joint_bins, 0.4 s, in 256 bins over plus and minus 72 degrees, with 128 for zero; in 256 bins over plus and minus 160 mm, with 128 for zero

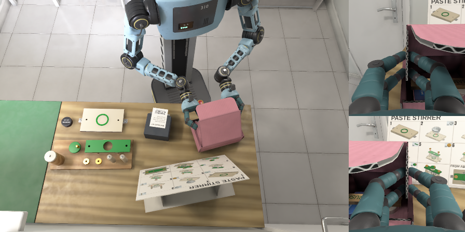R joints -4 19 -39 112 -64 -43 164, 522 -102 120, 100 2 -8, 2 -100 2, 0, tips 19 -6 131, 19 8 131, -19 8 130, -19 -6 131. L joints 8 29 -53 111 -59 -54 172, 524 94 119, 100 -4 -8, -4 -100 -2, 0, tips 18 7 130, 19 -7 131, -19 -7 131, -19 7 131. Torso joints 687. Base. Camera 843 -312 1136, -36 11 -93, 29 96 0

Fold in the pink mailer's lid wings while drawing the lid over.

127 128 128 129 128 128 128 7 128 119 131 128 141 133 128 140 133 128 116 133 128 128 128 128 128 128 128 0 128 128 128 128 128 128 128 128 128 128 128 128 128 128 128 128
